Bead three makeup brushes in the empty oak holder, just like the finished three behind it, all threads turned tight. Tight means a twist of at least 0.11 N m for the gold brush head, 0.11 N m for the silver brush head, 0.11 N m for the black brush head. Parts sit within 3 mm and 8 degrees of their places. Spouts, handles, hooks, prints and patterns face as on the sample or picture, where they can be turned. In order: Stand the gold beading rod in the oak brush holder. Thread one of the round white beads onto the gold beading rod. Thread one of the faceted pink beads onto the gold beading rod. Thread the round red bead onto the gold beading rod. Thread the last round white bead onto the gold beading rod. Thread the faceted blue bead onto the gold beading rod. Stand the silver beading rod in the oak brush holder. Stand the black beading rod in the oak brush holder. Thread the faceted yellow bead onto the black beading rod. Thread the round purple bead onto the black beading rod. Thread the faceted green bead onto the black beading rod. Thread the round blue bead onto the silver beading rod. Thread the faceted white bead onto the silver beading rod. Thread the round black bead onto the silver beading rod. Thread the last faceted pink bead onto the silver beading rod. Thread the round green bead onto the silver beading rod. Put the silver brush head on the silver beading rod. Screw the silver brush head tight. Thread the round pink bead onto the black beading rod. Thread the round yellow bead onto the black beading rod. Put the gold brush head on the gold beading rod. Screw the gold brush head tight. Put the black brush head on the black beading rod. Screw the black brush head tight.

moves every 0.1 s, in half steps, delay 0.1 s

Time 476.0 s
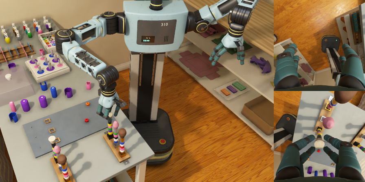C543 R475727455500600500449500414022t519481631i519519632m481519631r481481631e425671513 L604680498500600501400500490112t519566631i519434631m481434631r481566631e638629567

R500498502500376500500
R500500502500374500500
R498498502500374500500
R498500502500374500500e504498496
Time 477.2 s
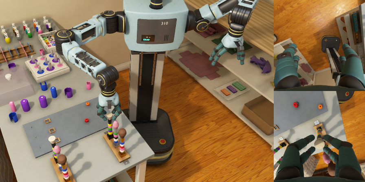C543 R475727455500600500597500524022t519481631i519519632m481519631r481481631e425671513 L604680498500600501401500490112t519566631i519434631m481434631r481566631e638628567

R500498504500376500500
R500498502500376500500e504496498
R500500502500374500500
R500498502498374500500
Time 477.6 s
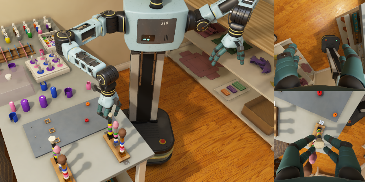C543 R475727456500600500553500585022t519481631i519519632m481519631r481481631e424672513 L604680498500600501401500490112t519566631i519434631m481434631r481566631e638628567

R500498502500374500500t500505500i500494500m500495500r500506500
R498498502500374500500
R500500502500382500500t500505500i500494500m500495500r500506500e502500498
R500500502498418500500t500505500i500494500m500495500r500506500
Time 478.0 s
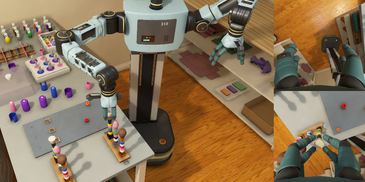C543 R475727455500600500477500597015t519484631i519515632m481516631r481484631e425672513 L604680498500600501401500490112t519566631i519434631m481434631r481566631e638629567

R500502502t500505500i500494500m500495500r500506500
R500502502500488500500t500505500i500494500m500495500r500506500
R500502502500504500500t500505500i500494500m500495500r500506500
R500500502500542500500t500505500m500494500r500501500
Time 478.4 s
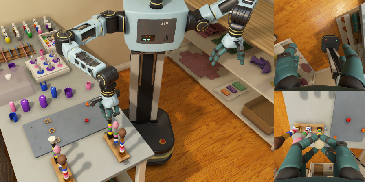C543 R475727455500600500444500583002t519490631i519509632m481510631r481491631e424672513 L604680498500600501401500490112t519566631i519434631m481434631r481566631e638628567

R500500502500586500500t500502500i500496499m500497499r500503499
R500498502500614500500t500505498i500490496m500492497r500509497e502496500
R500498502500624500500t500509496i500485493m500487494r500515494
R500498502500626500500t500510495i500484492m500486493r500515493
